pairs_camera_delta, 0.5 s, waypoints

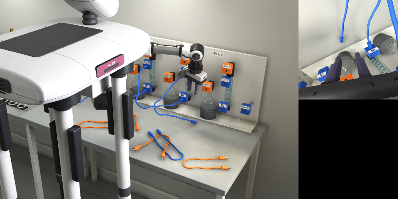R 215 -46 1885, 0 76 65, -74 -44 51, 32. Base. Camera 999, 1 -90 -44

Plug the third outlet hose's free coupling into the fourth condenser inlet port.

position x=+15 y=+131 z=+85 rotation rx=-5.0 ry=+12.5 rz=+12.8 | base forward=+0 left=+0 turn_left=+0.0
